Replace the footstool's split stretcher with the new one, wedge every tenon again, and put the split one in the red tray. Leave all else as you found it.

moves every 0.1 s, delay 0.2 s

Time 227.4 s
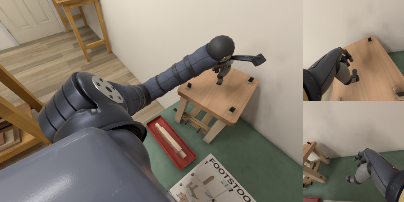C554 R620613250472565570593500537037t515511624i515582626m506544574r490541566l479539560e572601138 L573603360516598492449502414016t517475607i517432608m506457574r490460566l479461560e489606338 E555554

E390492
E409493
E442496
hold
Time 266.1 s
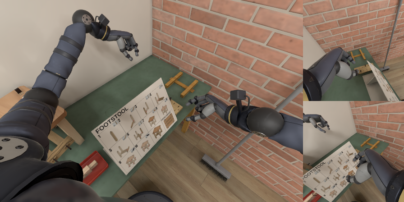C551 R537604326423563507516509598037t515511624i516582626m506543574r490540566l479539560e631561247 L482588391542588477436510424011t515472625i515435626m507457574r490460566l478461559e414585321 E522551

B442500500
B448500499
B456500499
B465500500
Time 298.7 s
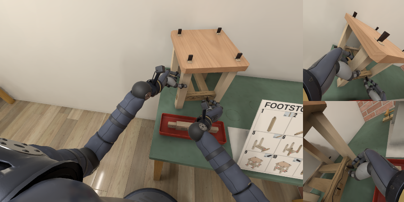C551 R572633360499536593600499501011t515529625i515565625m507544574r490540566l479539560e582620244 L537608368590542506506500400018t519476625i522432626m507455563r490457556l478458551e446624287 E522551

Rt500506500i500496500
Rt500504500i501495500
Rt500503500i501495500
Rt500504500i501495500
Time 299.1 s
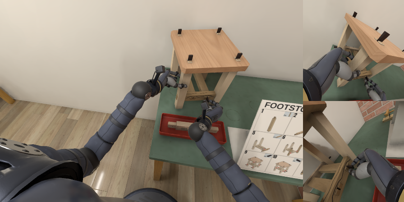C551 R572633360499536593600499501003t515535624i515561625m507544574r490540566l479539560e582620244 L537608368590542506506500400018t519476625i522432626m507455563r490457556l478458551e446624287 E522551

Rt500504500i500495500
Rt500504500i500495500
Rt500502499i500498499
Rt500506498i501494497m500500498r500500499l500500498
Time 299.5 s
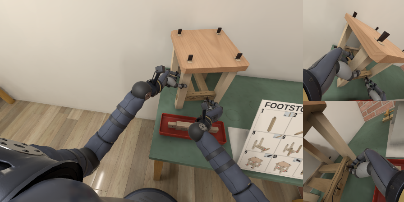C551 R572633360499536593600499501000t515538625i516556626m507544574r490540566l479539560e582620244 L537608368590542506506500400018t519476625i522432626m507455563r490457556l478458551e446624287 E522551

Rt501510496i502490495m500500497r500500497l501500497
Ri502490496m500500497
Rm500500497r500500497l501501497
Rm500500497r500500497
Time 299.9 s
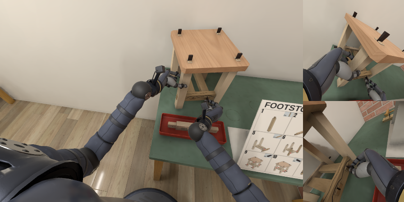C551 R572633360499536593600499501000t515539624i516555625m507544572r490540564l479539558e582620244 L537608368590542506506500400018t519476625i522432626m507455563r490457556l478458551e446624287 E522551

Rm500500497l500500498
Rm500500497r500500497l500500498
hold
Rm500500497r500501497l500501498
R500500497
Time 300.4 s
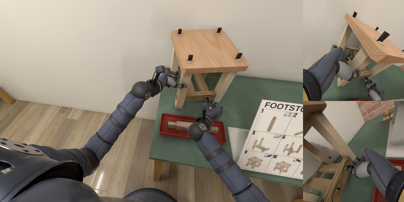C551 R572633360499536593600499501000t515539624i517555625m507544568r490540560l479540554e582620244 L537608368590542506506500400018t519476625i522432626m507455563r490457556l478458551e446624287 E522551

R500500494m500500497l500501498
R501500490
R501500487m500501498r500501499l500501498
R501500485e506502489
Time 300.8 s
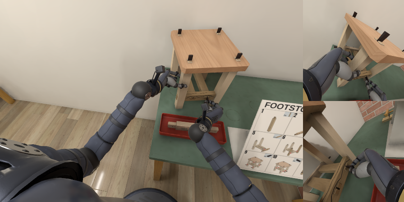C551 R572634359499536593600499501000t515539624i517555625m507544565r490541558l478541552e582620243 L537608368590542506506500400018t519476625i522432626m507455563r490457556l478458551e446624287 E522551

R501500485e507501490
R500500490m500500499r499501499
hold
hold
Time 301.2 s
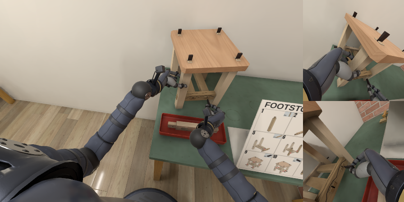C551 R573634353499536593600499501000t515539624i517555625m507545564r490542557l478542551e585621238 L537608368590542506506500400018t519476625i522432626m507455563r490457556l478458551e446624287 E522551

hold
Lt505484496i497518494
Lt500499500i500501500
Lt500501500i501499500
L500500499t500502500i503497500
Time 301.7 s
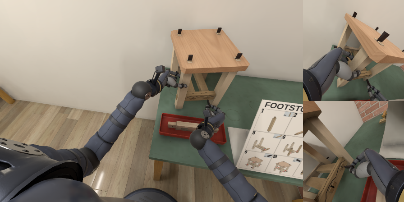C551 R572634353499536593600499501000t515539624i517555625m507545563r490542556l478542551e585621238 L537607368590542506506500400019t519477625i520431626m507455563r490457556l478458551e446624287 E522551

Lt501503500i502497500
Lt499509499i499492500m500501503r500501502l500501501
Lt498511500i496488500m500501507r500500504l501502505
Lt497508500i496491500m500502507r500501505l500501503
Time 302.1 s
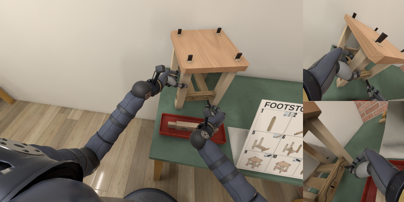C551 R572634353499536593600499501000t515539624i517555625m507545563r490542556l478542551e585621238 L538607368591542506506500400024t519480625i523428626m507455563r490457556l478458551e446624288 E522551

R500500500 L499501500t497504500i495496499m499501507r500501503l501502505
Li496500499m499500505r500503504l500501504
hold
Lt499500500r500502503
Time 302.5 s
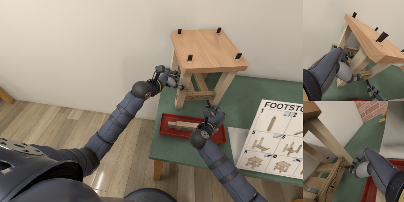C551 R572634353499536593600499501000t515539624i517555625m507545563r490542556l478542551e585621238 L537607368591542506506500400037t516489625i517418626m506457571r490458561l479460556e446624288 E522551

Lm500500501r500500502l501500501
hold
Lr500499501
R500496495499500499500 L494497500r500499501
R498490487497500496500 L484491499
R495481484494499493500 L475487498
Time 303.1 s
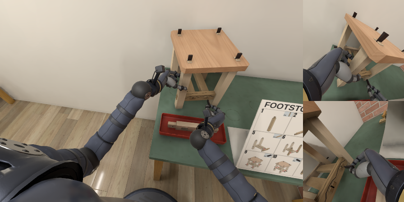C551 R572634353499536593600499501000t515539624i517555625m507545563r490542556l478542551e585621238 L537607368591542506506500400037t515489625i515418625m506457574r490460565l479461559e445624288 E522551

R492469488490497489500e509495504 L472486497
R493461493488495487500e511492512 L475485502498500500500
R494458496488495486500e511490516 L480483510495500500500
R498457497489494486500e512488519 L485478519492501501500
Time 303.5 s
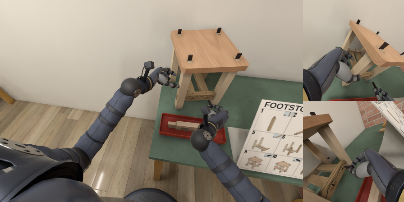C551 R570624347502546589599487505000t515539624i517555625m507545563r490542556l478542551e587621237 L527602367590542506507500400037t515489625i515418625m506457574r490460566l479461559e438623288 E522551

R501455497489494486500e514485520 L486473527489501502500
R506455497488493487500e517482520 L486469533486500502500
R510454498488492488500e521479520 L486467535485500502500
R517454499489491488500e525475517 L487469532486500502500
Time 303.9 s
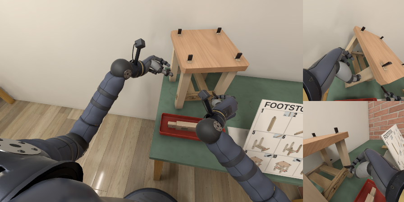C551 R570604345505561579592467519000t515539624i517555625m507545563r490542556l478542551e595614246 L519591378590544498506484402037t515489625i515418625m506457574r490460566l479461559e436614304 E522551

R524453499489490489500e529471514 L488472528488500502500
R530454498489489491500e532468508 L490477523491500502500
R535457497489489492500e534467502 L492482519492500501500
R541462497489490494500e534467496 L495488512494500501500
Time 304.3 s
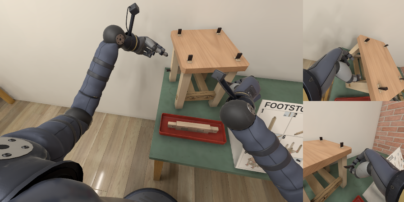C551 R578587344506572570584459536000t515539624i517555625m507545563r490542556l478542551e603605251 L515580389589545491507468406037t515489625i515418625m506457574r490460566l479461559e438604316 E522551

R545467497490490496500e532468490 L498494505
R547471496491491497500e530470484
R548474493491491498500e527472480
R550478491491492499500e524474478
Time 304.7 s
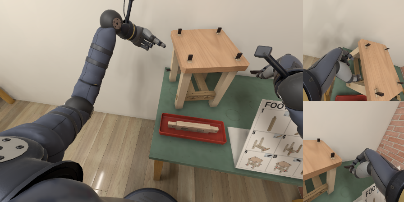C551 R596571342502581558573459554000t515539624i517555625m507545563r490542556l478542551e617591250 L513576393588545487507461408037t515489625i515418625m506457574r490460566l479461559e439597323 E522551

R551482490492492499500e521476476
R552485489492493500500
R552488486492493500500
R551491484493494500500
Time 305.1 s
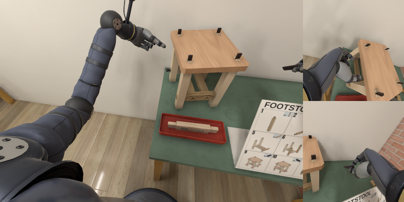C551 R617563338498588547565466568000t515539624i517555625m507545563r490542556l478542551e628580241 L513576393588545488507461408037t515489625i515418625m506457574r490460566l479461559e439597323 E522551

R551494481493494499500
R551497479493494499500
R550499478493495498500
R549502476493495498500
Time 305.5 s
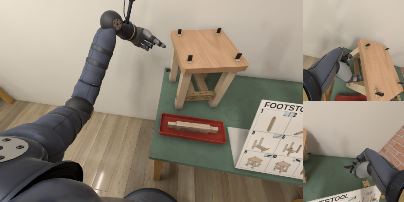C551 R639560330494593536558474577000t515539624i517555625m507545563r490542556l478542551e633572232 L513576393588545488507462408037t515489625i515418625m506457574r490460566l479461559e439597323 E522551

R547505475493495498500
R546507474493495497500
R546509473493496497500
R545512473493496497500
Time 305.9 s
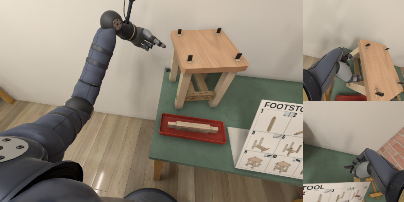C551 R660561320494596526551481584000t515539624i517555625m507545563r490542556l478542551e636567224 L513576393588545488507462408037t515489625i515418625m506457574r490460566l479461559e439597323 E522551

R544515472493496496500t502509497i501491497r500501500
R542518473493495495500
R541521473494495495500
R539525474494496494500
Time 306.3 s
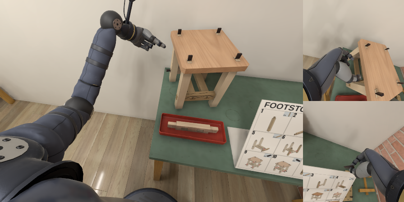C551 R679567307497599516545487588000t515539624i516556625m507545563r490542556l478542551e637564220 L513576393588545488507462408037t515489625i515418625m506457574r490460566l479461559e439597323 E522551

R537529475494496494500
R535533477494496493500
R533537479494496492500
R530541481495496492500
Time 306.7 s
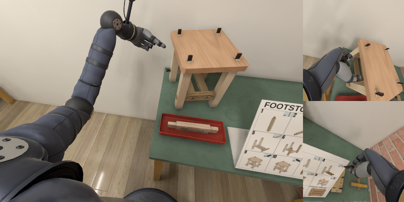C551 R696579296504600507538492592000t515539624i516556625m507545563r490543556l478542551e637564217 L513576393588545488507462408037t515489625i515418625m506457574r490460566l479461559e439597323 E522551

R526544484495496491500
R522547488496496491500
R518549492497495490500
R513550496497495490500
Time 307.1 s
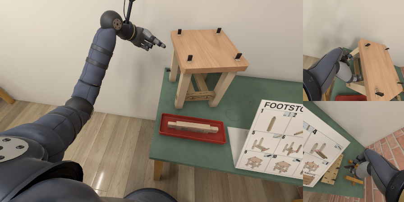C551 R709597288516599500531495595000t515539624i516556625m507545563r490543556l478542551e636566216 L513576393588545488507462408037t515489625i515418625m506457574r490460566l479461559e439597323 E522551

R509549499497496491500
R506544501498496492500
R504538502499497493500e496513502
R502530503500498494500
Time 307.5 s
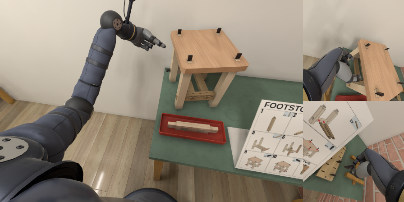C551 R714618287529596498524495597000t515539624i516556625m507545563r490543556l478542551e634574217 L513576393588545488507462408037t515489625i515418625m506457574r490460566l479461559e439597323 E522551

R501524503500498495500
R501521502500498499500
R503522501501499504500
R503516501502500506500
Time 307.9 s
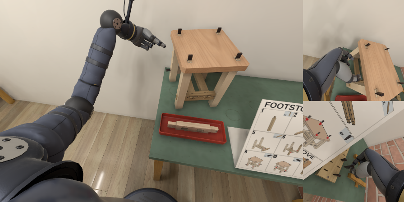C551 R716630288536593498520494598000t515539624i516556625m507545563r490543556l478542551e633578218 L513576393588545488507462408037t515489625i515418625m506457574r490460566l479461559e439597323 E522551

R500508501
hold
hold
hold
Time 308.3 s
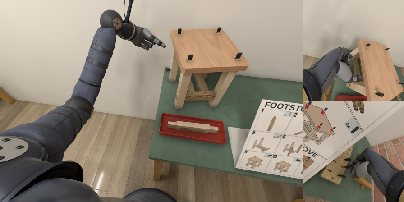C551 R716636288530595500520494598000t515539624i516556625m507545563r490543556l478542551e632579226 L513576393588546488507461408037t515489625i515418625m506457574r490460566l479461559e439597323 E522551

hold
hold
R500500501
hold
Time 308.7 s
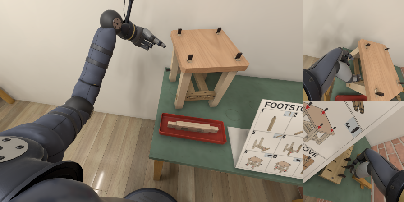C551 R716635288531595500520494598000t515539624i516556625m507545563r490543556l478542551e632579226 L513576393588545488507461408037t515489625i515418625m506457574r490460566l479461559e439597323 E522551

R500500501
hold
hold
hold
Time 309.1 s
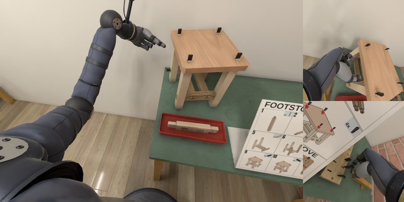C551 R716635288531595500520494598000t515539624i516556625m507545563r490543556l478542551e632579226 L513576393588545488507462408037t515489625i515418625m506457574r490460566l479461559e439597323 E522551

R500502500
R500504500500499501500
R500504501501498501500
R500504501
R500504500
